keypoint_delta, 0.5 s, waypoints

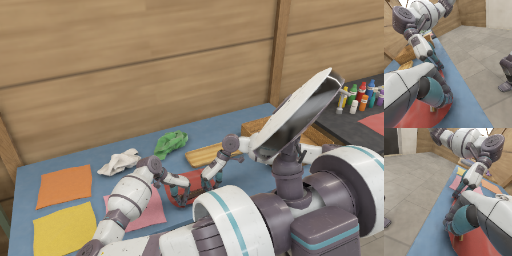R 56 1052 1055, 6 99 -14, -94 1 -35, 0, tips 21 52 153, 30 63 155, 6 60 154. L -92 1054 998, 6 99 -13, -92 0 -38, 0, tips 20 -51 154, 29 -61 154, 4 -61 155. Base. Camera 1898, -2 55 84, 100 4 0

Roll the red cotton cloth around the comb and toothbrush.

R497496507506500500498500496t505534483i499475488m501490494 L498496506t507464483i500522489m503511494 B500500500
